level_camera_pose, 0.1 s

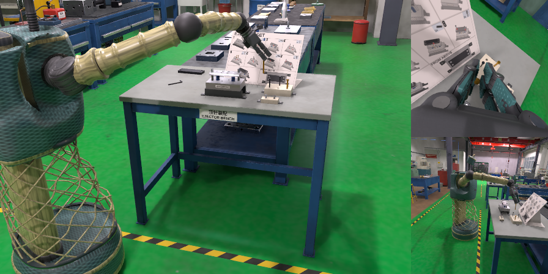R 297 506 2060, 64 77 9, 14 0 -99, 12. Base. Camera 706, -1 42 91, 100 3 0
R574626765564577509514500401012 B500500500

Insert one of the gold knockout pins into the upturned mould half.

R563620763563577509514500401000
